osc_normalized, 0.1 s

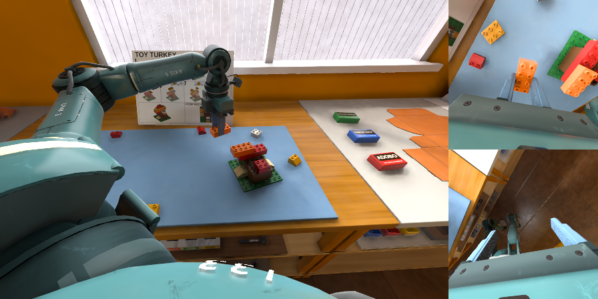R 359 -319 300, 0 0 -100, 0 -100 0, 110. L 454 355 98, 0 0 -100, -37 -93 0, 30. Base. Head 38 41. Camera 96 52 417, 59 46 -66, 61 -79 0

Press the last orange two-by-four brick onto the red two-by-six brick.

[0.000, 0.000, 0.000, 0.000, 0.000, 0.000, -1.00, 0.027, -0.147, 0.052, 0.006, 0.002, -0.046, 1.00, 0.000, 0.000, 0.000, 0.000, 0.000]
